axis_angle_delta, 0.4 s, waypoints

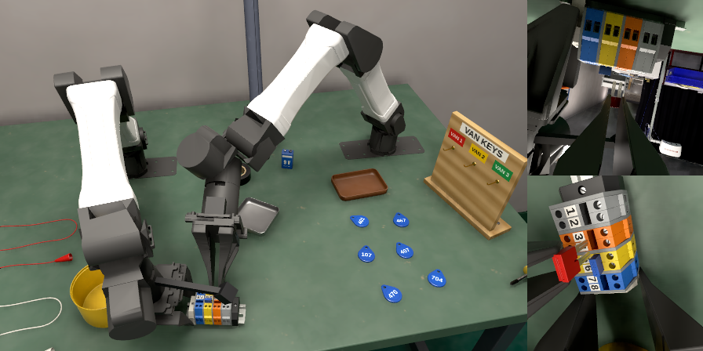R 460 -166 18, -19 14 -97, 96 -17 -21, 43. L 462 -118 82, 89 -18 -42, 19 98 0, 10. Camera 869 -88 664, -74 9 -66, 12 99 -1

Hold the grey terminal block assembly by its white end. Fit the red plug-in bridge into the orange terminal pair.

right position: 0.0 0.0 0.0; rotation: -0.14 0.23 0.96 0.1; gripper: 3.9
left position: 0.0 0.0 -0.3; rotation: 0.82 0.57 0.01 0.1; gripper: 0.0
